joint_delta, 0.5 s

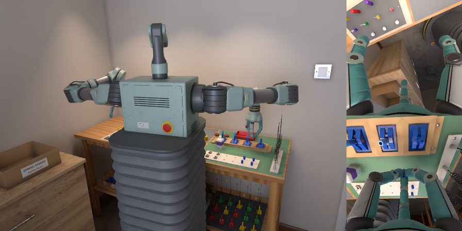R joints 85 51 -99 87 -120 92 -41, 532 -340 906, 0 0 -100, -63 -77 0, 5, tips 0 -11 145, 9 5 145, -8 5 146. L joints 65 79 -53 116 -136 130 -102, 374 439 1039, 0 0 -100, 0 -100 0, 142, tips 0 82 147, 71 -41 147, -71 -41 147. Torso joints 409. Base. Camera -825 -401 1446, 88 37 -30, 37 -93 -5

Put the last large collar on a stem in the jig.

R491444498285543486350495t500511494i485492491m516491489 L500501500501501500501500 B500500500
